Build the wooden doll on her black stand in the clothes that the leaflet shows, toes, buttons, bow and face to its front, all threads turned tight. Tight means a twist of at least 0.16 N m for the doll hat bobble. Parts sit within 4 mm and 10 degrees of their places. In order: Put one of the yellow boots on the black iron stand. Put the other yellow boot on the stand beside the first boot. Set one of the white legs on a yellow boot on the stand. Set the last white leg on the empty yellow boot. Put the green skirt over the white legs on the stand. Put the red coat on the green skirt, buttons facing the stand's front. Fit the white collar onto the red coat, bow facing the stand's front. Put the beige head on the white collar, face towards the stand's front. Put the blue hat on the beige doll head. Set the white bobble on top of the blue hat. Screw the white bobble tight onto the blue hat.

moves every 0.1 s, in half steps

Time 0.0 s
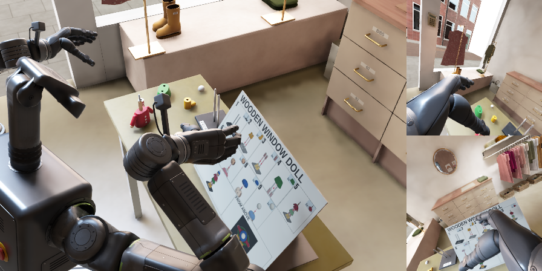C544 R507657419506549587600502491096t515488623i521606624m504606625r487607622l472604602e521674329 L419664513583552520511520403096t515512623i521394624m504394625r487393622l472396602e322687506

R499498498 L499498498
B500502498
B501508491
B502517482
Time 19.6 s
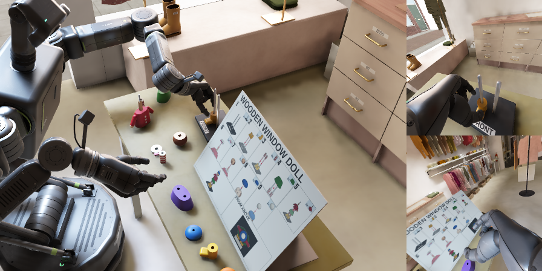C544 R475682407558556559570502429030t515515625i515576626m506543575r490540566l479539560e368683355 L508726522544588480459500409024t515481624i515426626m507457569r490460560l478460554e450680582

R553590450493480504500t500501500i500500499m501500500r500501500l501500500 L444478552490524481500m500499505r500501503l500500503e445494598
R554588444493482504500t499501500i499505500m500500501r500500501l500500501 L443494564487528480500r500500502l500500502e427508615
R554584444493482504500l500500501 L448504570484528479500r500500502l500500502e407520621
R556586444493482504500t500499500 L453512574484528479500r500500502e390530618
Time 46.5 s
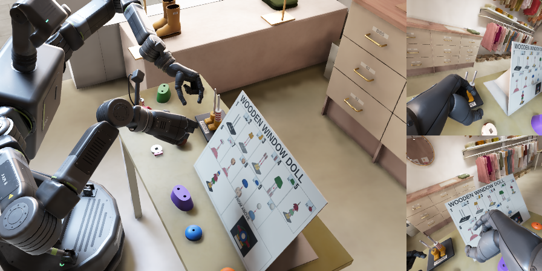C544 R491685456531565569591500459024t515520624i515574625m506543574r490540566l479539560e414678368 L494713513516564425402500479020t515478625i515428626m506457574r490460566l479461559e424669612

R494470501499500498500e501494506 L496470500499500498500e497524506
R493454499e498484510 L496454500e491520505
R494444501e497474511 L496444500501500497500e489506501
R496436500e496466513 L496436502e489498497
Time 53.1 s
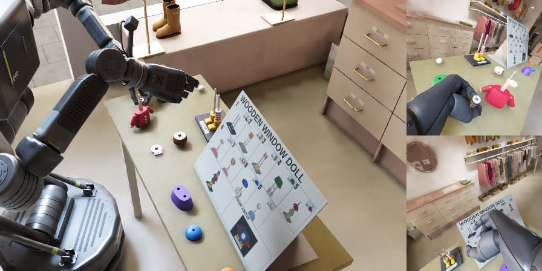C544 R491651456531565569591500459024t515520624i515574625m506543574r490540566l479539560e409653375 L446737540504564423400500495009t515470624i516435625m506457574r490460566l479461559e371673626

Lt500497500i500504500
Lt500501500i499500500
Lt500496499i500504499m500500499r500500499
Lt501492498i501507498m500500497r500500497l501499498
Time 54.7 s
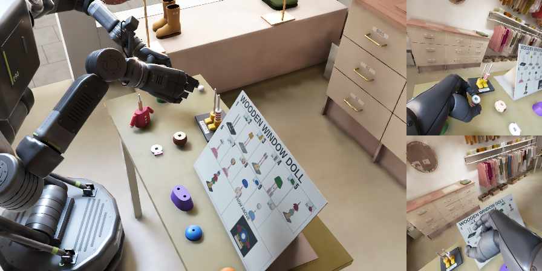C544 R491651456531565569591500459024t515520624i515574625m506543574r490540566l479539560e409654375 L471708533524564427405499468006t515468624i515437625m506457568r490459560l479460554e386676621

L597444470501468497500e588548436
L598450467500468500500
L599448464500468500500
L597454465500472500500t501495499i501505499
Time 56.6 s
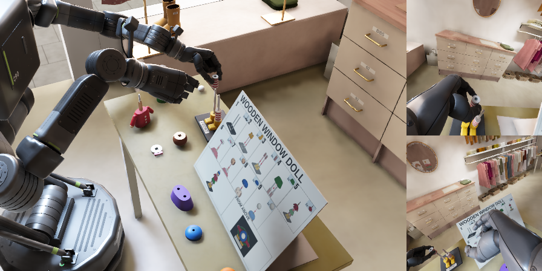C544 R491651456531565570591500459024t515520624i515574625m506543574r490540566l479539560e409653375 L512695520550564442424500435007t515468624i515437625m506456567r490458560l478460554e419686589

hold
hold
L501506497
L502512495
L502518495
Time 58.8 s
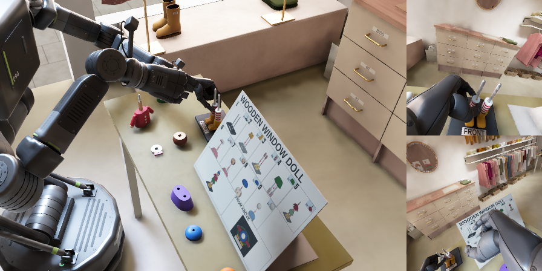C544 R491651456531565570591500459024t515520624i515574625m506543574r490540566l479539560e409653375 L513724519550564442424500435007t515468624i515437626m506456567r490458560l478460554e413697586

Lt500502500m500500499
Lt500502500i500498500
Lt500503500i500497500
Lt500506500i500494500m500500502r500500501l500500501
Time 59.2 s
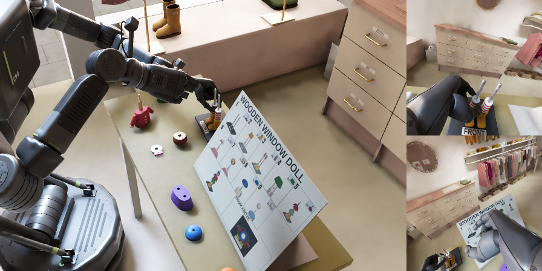C544 R491651456531565570591500459024t515520624i515574625m506543574r490540566l479539560e409653375 L513724519550564442424500435010t515471624i515435625m506456566r490458560l478460554e413697586

Lt500511500i500489500m500501503r500500502l500500502
Lt500516500i499485500m500501504l500500503
Lt500514500i499487500m500500505r500500502l500500502
Li500492500m500500505r500500502l500500502
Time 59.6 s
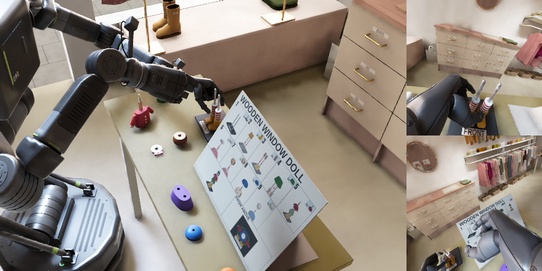C544 R491651456531565570591500459024t515520624i515574625m506543574r490540566l479539560e409653375 L513724519550564442424500435032t515486624i515420626m506457571r490458562l478460557e413697586

Lr500500502
Ll501500501
Lr500501501
Lr500501501l501500501
Ll500501501
L496496502r500501501
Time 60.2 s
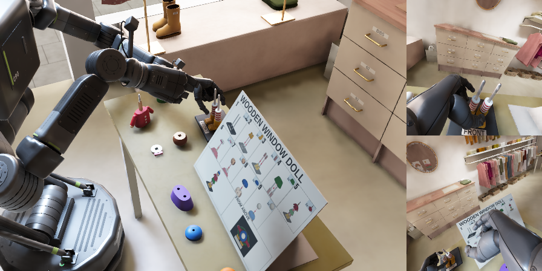C544 R491651456531565570591500459024t515520624i515574625m506543574r490540566l479539560e409653375 L513724519550564442424500435038t515490624i515417626m506457574r490459565l478461559e413697586

L491490509l500501501
L485482515
L481476524503502501500
L475472529503506501500
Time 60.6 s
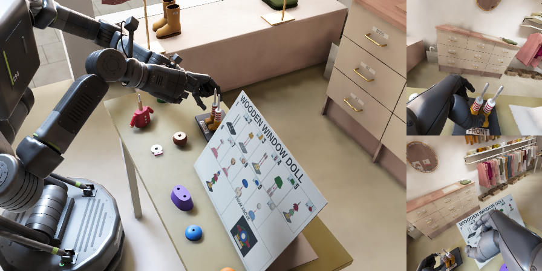C544 R491651456531565570591500459024t515520624i515574625m506543574r490540566l479539560e409653375 L510721522549565442423501436038t515490624i515417626m506457574r490460566l478461560e412696589

L463472546503514501500
L450476560501522502500
L441484569502530504500e449442597
L437494569504536503500e445430594
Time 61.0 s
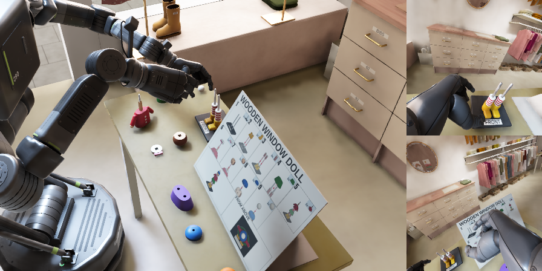C544 R491651456531565570591500459024t515520624i515574625m506543574r490540566l479539560e409654375 L500717534538567436414501449038t515490624i515417626m506457574r490460566l478461560e404689604

L435500566504538503500e444426583
L434504555504538503500e446426569
L434508550505538502500
L436510547505538502500
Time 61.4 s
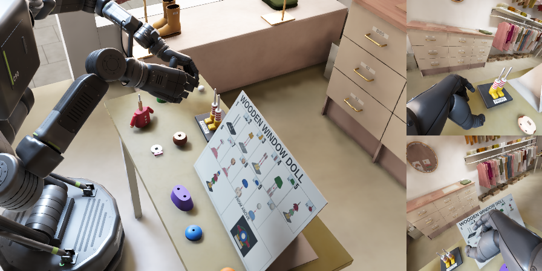C544 R491651456531565569591500459024t515520624i515574625m506543574r490540566l479539560e409653375 L486719545519569431403501474038t515490624i515417626m506457574r490460566l478461560e393674619

L448512543504532503500
L463510537503524501500e484444522
L470510534503520501500e488456515
L471510535503518501500e481476512
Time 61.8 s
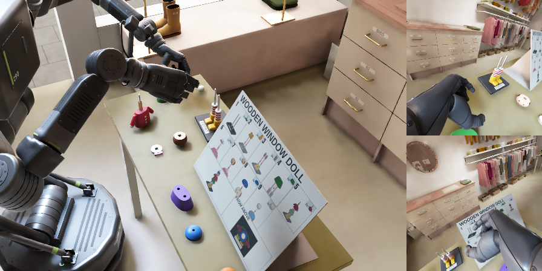C544 R491651456531565569591500459024t515520624i515574625m506543574r490540566l479539560e409654375 L478721553507571430400500490038t515490624i515417626m506457574r490460566l478461560e388663624

L469510536503520501500e478492509
L468512539504520500500e471508509
L470512538502522499500e471516506
L468518542502522499500e473514505
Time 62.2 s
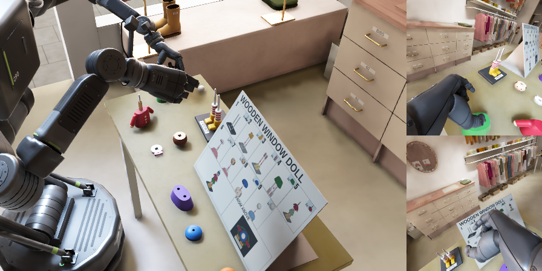C544 R491651456531565569591500459024t515520624i515574625m506543574r490540566l479539560e409654375 L472724561497572431400500504038t515490624i515417626m506457574r490460566l478461560e383663626

L465518545502522499500e473508505
R497498499 L469518536502516499500
L479516520502512499500
L489510506
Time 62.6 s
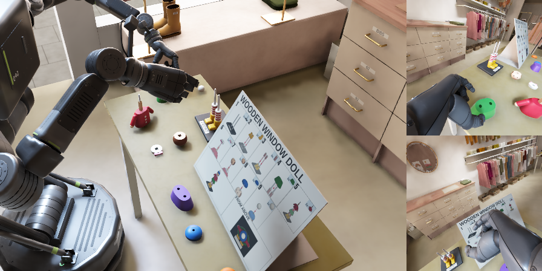C544 R491651456531565569591500459024t515520624i515574625m506543574r490540566l479539560e409653375 L466728568491573432401501515038t515490624i515417626m506457574r490460566l478461560e379664627

L496504500
hold
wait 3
L498498496
hold
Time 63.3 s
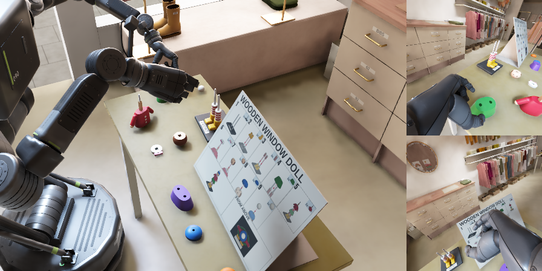C544 R491651456531565569591500459024t515520624i515574625m506543574r490540566l479539560e409654375 L466729568490573432401500515038t515490624i515417626m506457574r490460566l478461560e379665627

L498498496
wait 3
Lt500502501i500498501m500500502
Lt500507501i502491501m499498516
Lt500515500i505485500m498485536
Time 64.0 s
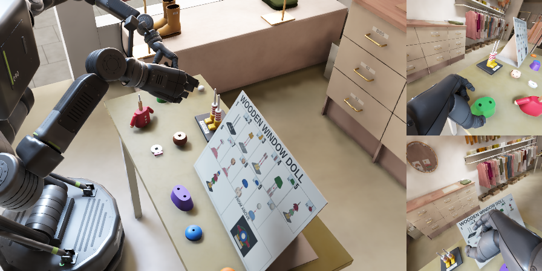C544 R491651456531565569591500459024t515520624i515574625m506543574r490540566l479539560e409654375 L466729567490573432401500515045t515494625i516411627m506457584r490460566l478461560e379665627

Lt500518499i506485499m499453546
Lt500516498i507486498m501441534
Li504492498m502457514
Lm501477501
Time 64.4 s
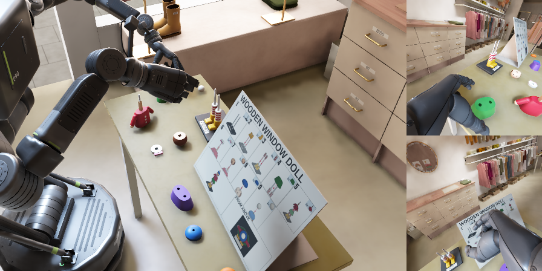C544 R491651456531565569591500459024t515520624i515574625m506543574r490540566l479539560e409654375 L466729568490573432401500515096t515512623i523395624m506400626r490460566l478461560e379665627

hold
L499498498t501499501i500503501m500501500
L497506490t500494501i500511501m500509500
L496518479t500488501i500516501m500512500
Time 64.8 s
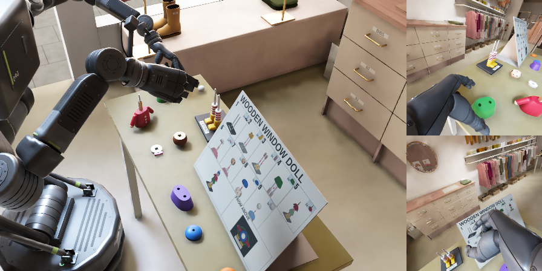C544 R491651456531565569591500459024t515520624i515574625m506543574r490540566l479539560e409654375 L466730567490573432401501515093t515510623i523402626m506401625r490460566l478461560e379665627

L496530471501502502500t500485501m500512500
L496534466i500511500m500512500
L496530471i500511500m500512500
L494524476t500497498i500505500m500505500
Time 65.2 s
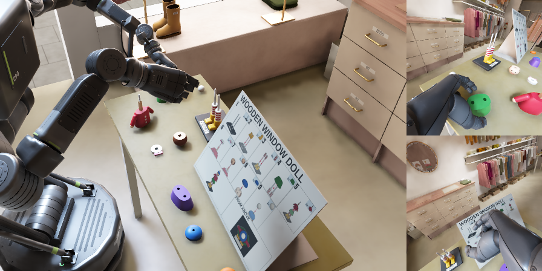C544 R491651456531565569591500459024t515520624i515574625m506543574r490540566l479539560e409654375 L466737561489573433401500516064t515496624i523418625m506416625r490460566l478461560e382669625

L495512487t500492500i500505500m500505500
L496504493t500498500i500501500m500501500
Lt500494500i500505500m500505499r500500498l501499498
Lt500498500i500501500m500502500r500500501l501500500
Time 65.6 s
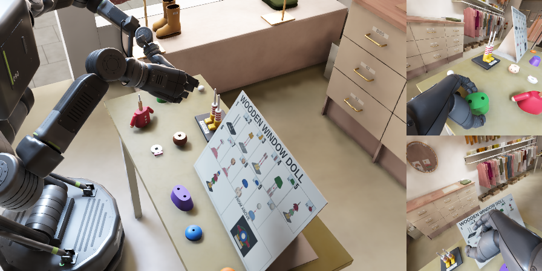C544 R491651456531565569591500459024t515520624i515574625m506543574r490540566l479539560e409654375 L465738559489573433401500516057t515491624i523420625m506419625r490460565l478461559e382671624

Lt500495500r500500501
Li500502500m500501500r500500501
Li500504500m500503500
Lt500495500i500505500m500505500
Li500505500m500505500
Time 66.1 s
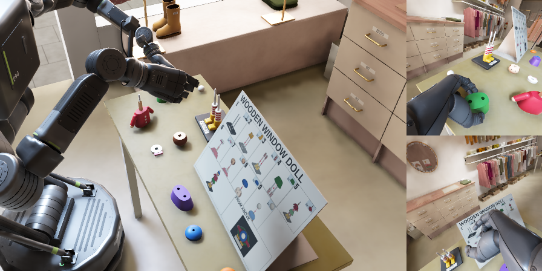C544 R491651456531565569591500459024t515520624i515574625m506543574r490540566l479539560e409654375 L465738559489573433401500516047t515486624i523424625m506423625r490460566l479461560e382671624

Lt500495500i500505500m500505500
Lt500496500i500505500m500505500
Lt500501500i500505500m501500500
Lt500498500i500501500m500501500
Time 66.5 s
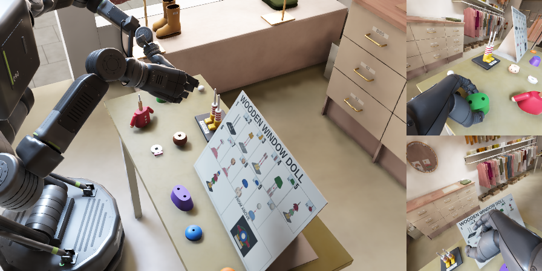C544 R491651456531565569591500459024t515520624i515574625m506543574r490540566l479539560e409654375 L465738559489573433401500515041t515484625i523430626m506426626r490460566l479461560e382671624

Lt500493499i500502499m500503499r500500499l500500499
Lt501488498i500503499m500505498r500500497l500500497
L497494499l501500497
L497482499i500505499m500505498r500500497
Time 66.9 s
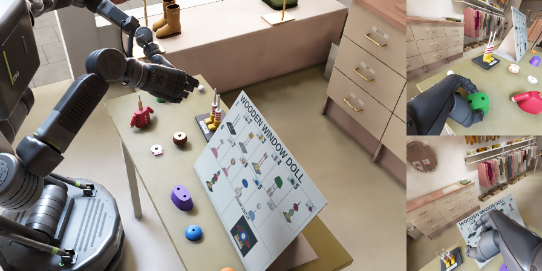C544 R491651456531565569591500459024t515520624i515574625m506543574r490540566l479539560e409654375 L465738559489573433401500515039t515482624i524429625m506427625r490460563l479461557e382670624

L501464497t500490499m500506499r500500497l501499497
L507442492
L517424484500498500500i499505499r500500497
L532412474500492500500r500499497l500500498
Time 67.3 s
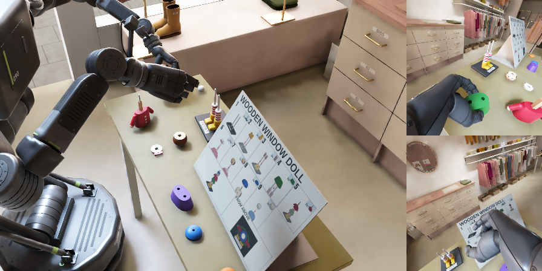C544 R491651456531565569591500459024t515520624i515574625m506543574r490540566l479539560e409654375 L468726558490573433401500514039t515482625i524430625m507427625r490460560l479460554e382666626

L546404463500488500500
L558404456500482500500t501490498r500499497l500500498
L564408453500478500500
L566416450500476500500e555488480
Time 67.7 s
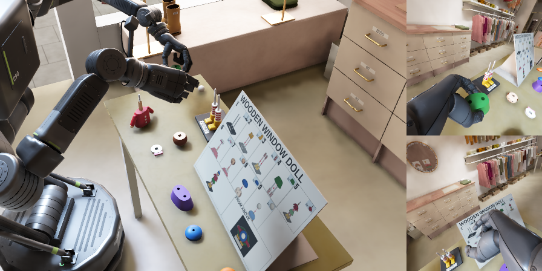C544 R491651456531565569591500459024t515520624i515574625m506543574r490540566l479539560e409654375 L478709550497573432400500504039t515482624i524430625m507427625r490459557l479460552e389662624

L569422446499476498500r499499499l500499499e565492473
L573430437499474498500
L574440430500472500500
L575450423500472500500t502490499r500498499l500499499
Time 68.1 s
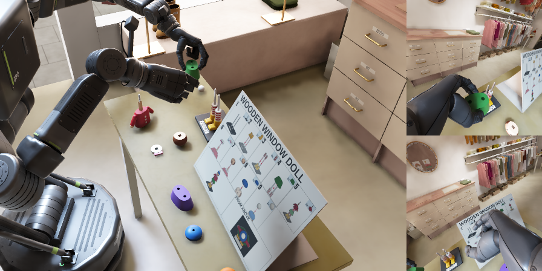C544 R491651456531565569591500459024t515520624i515574625m506543574r490540566l479539560e409654375 L496695536511574433401500484039t515482624i524430625m507427625r490458556l478459551e404662617

L573462419499474498500
L571474416499478498500
L565486421500480500500
L553504436500484500500
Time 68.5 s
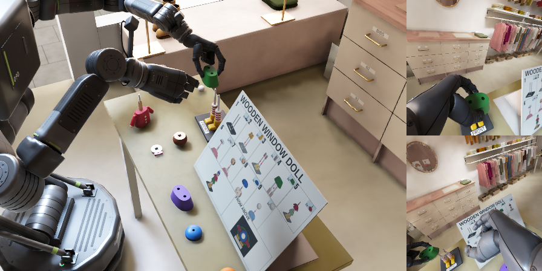C544 R491651456531565569591500459024t515520624i515574625m506543574r490540566l479539560e409654375 L510690520521573435405500470039t516482624i524430625m507427625r490457556l478458551e420665602

L536520456500490500500
L516530478500494500500
L503526492e505510488
L498516501e499504498
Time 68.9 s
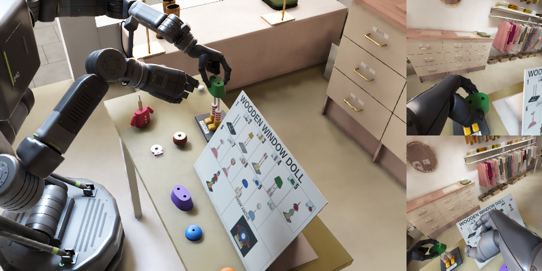C544 R491651456531565570591500459024t515520624i515574625m506543574r490540566l479539560e409654375 L514696515523574436406500466039t516482624i524430625m507427625r490457556l478458551e425668595

hold
L498498501
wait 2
L500500500t500489498
L503506501503500501500
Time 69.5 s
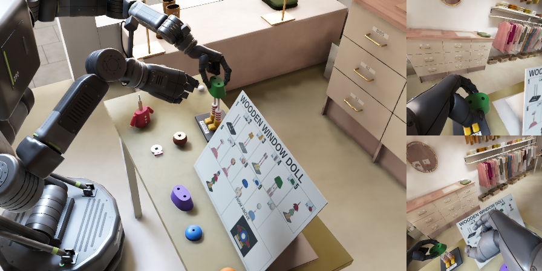C544 R491651456531565569591500459024t515520624i515574625m506543574r490540566l479539560e409654375 L514696516523573436406500466039t516482624i524430625m507427625r490457556l478458551e425668595

L504512503504500500500
L501514502
L498520501
L496528502
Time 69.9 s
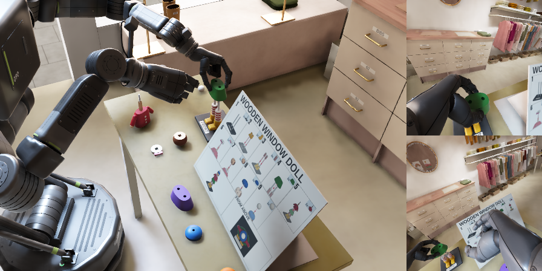C544 R491651456531565570591500459024t515520624i515574625m506543574r490540566l479539560e409654375 L515700516523575438406501466038t515482624i524430625m507427625r490457556l478458551e425669594

L496540502
L498546501
L497546499
L498542501e497514495
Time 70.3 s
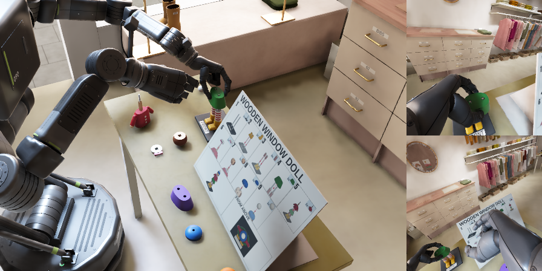C544 R491651456531565569591500459024t515520624i515574625m506543574r490540566l479539560e409654375 L515708516523575438406501466038t515482624i524430625m507427625r490457556l478458551e424674593

L498532501
L498520501
L498510501
hold
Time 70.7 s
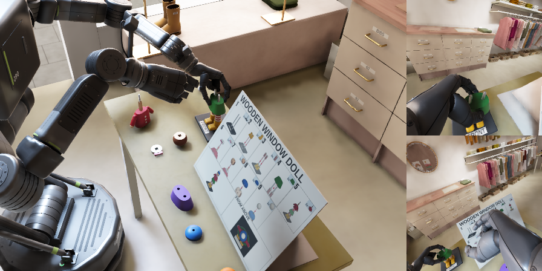C544 R491651456531565570591500459024t515520624i515574625m506543574r490540566l479539560e409653375 L515714516523575438406500466038t515482624i524430625m507427625r490457556l478458551e423676593

hold
L497498499
hold
Lt500493499i500503499m500503499
L498498501t500498500i500501500m500501500
Lt500501500i500499500m500499500
Lt500501500i500498500m500499500
Lt500502500i500498500m500498500
Lt500503500i500497500m500497500
Lt500507500i500491500m500493500r500501502l500501501
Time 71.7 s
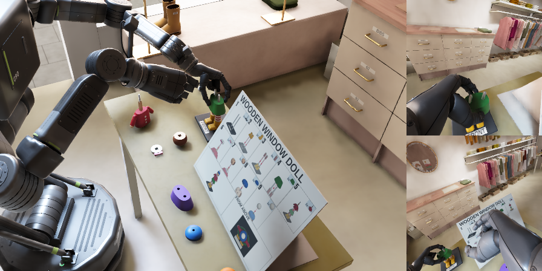C544 R491651456531565570591500459024t515520624i515574625m506543574r490540566l479539560e409653375 L515714516523575438406501466044t515485624i524427625m507425626r490457556l478458551e423676593

Lt500505500r500504504l501502505
Lt500502500r500501505l500501504
Lr500501503l501502504
Lr500499504l501501504
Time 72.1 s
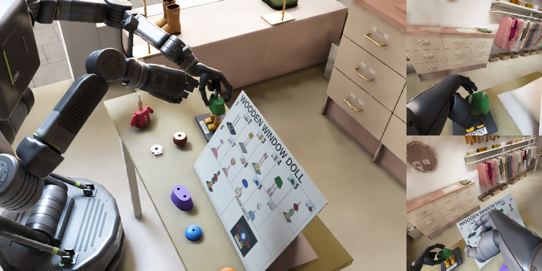C544 R491651456531565570591500459024t515520624i515574625m506543574r490540566l479539560e409653375 L515714516523575438406501466055t515489624i524419625m507419626r490459560l478460555e423676593

Ll501501504
L497494504r500499503l500499503
L495486512r500500502l500500502
L492476520l500500501
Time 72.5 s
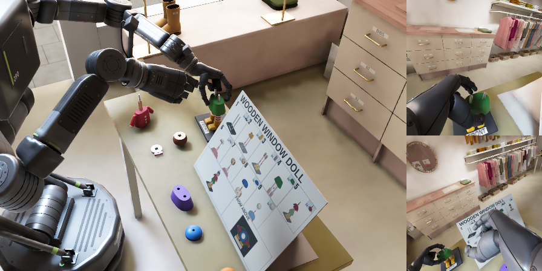C544 R491651456531565570591500459024t515520624i515574625m506543574r490540566l479539560e409653375 L515713517523575438406501466055t515489624i524419625m507419626r490458564l479461559e423675593

L488466524r500501501
L484456526r500501501
L484440522
L483424511
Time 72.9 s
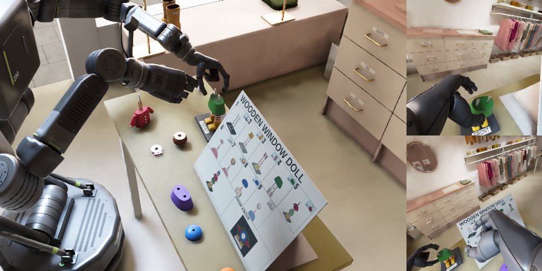C544 R491651456531565570591500459024t515520624i515574625m506543574r490540566l479539560e409653375 L512705522523575438406501466055t515489624i524419625m507419626r490460566l478461559e421671599

L478412489e507460510
L471410466e515460499
L460418444
L448426430
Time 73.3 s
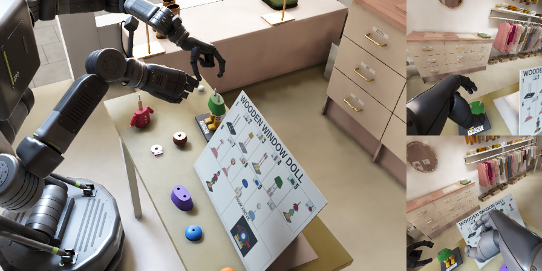C544 R491651456531565569591500459024t515520624i515574625m506543574r490540566l479539560e409654375 L508690518523575438406501466055t515489624i524419625m507418626r490460566l478461559e423664599

L439436426
L433440429
L434440435
L445442447e524470472
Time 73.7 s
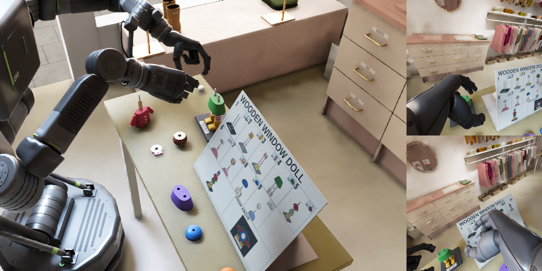C544 R491651456531565570591500459024t515520624i515574625m506543574r490540566l479539560e409654375 L494676502523575438406501466055t515489624i524419625m507418626r490460566l478461559e428661593

L460450462
L474464480
L487482493
hold
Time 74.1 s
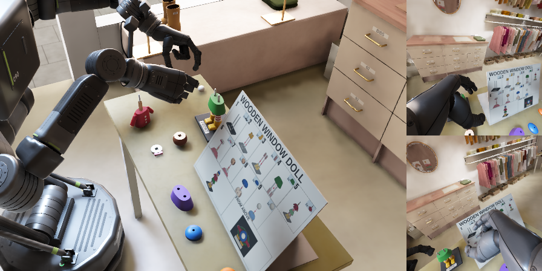C544 R491651456531565570591500459024t515520624i515574625m506543574r490540566l479539560e409653375 L489669496523575438406501466055t515489624i524419625m507418626r490460566l478461559e431657590

hold
hold
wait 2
L497498504
hold
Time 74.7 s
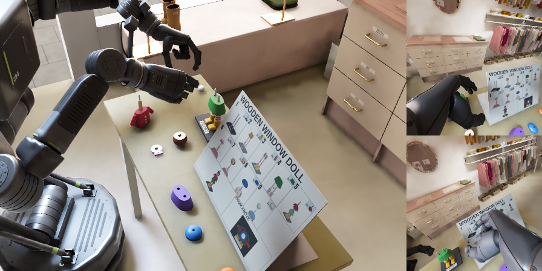C544 R491651456531565570591500459024t515520624i515574625m506543574r490540566l479539560e409653375 L489669497523575438406501466055t515489624i524419625m507418626r490460566l478461559e430657590

hold
hold
B500499500
B503494500
B507487500
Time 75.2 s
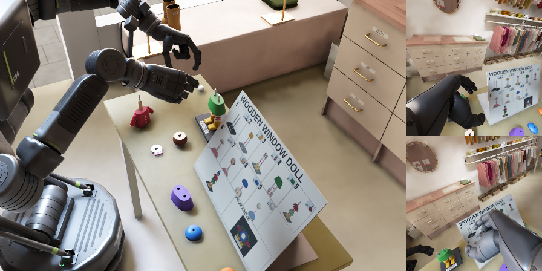C544 R491651456531565569591500459024t515520624i515574625m506543574r490540566l479539560e409653375 L489669496523575437406501466055t515489624i524419625m507418626r490460566l478461559e431657590

B512478501
B516470501
B520461502
B523455502
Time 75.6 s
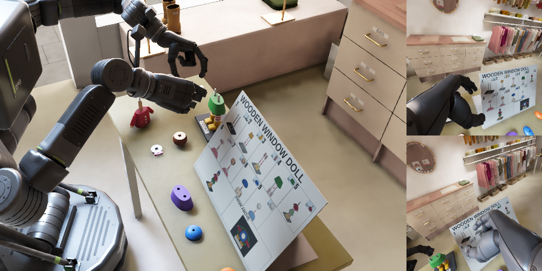C544 R496651447531565569591500459024t515520624i515574625m506543574r490540566l479539560e415654363 L493669487523575437406500466055t515489624i524419625m507418626r490460566l478461559e436657578

B526449502
L497498499 B529444501
B532439502
B533437502
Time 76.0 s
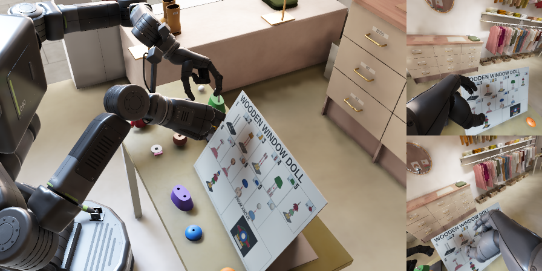C544 R508651422530565570592500460024t515520624i515574625m506543574r490540566l479539560e427654341 L505669463524575438406501465055t515489624i524419625m507418626r490460566l478461559e446657556

B534435502
B534435502
B534435503
B532438502
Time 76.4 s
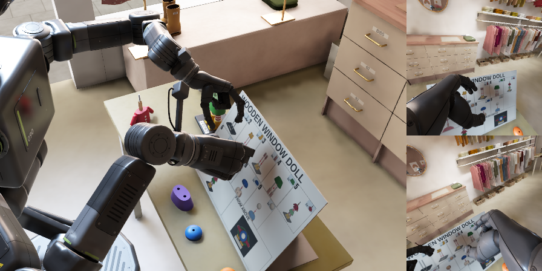C544 R520651399530565570592500461024t515520624i515574625m506543574r490540566l479539560e441653314 L517669440524575438406501465055t515489624i524419625m507418626r490460566l478461559e459657529

B531440502
B529444502
B527449502
B523456501
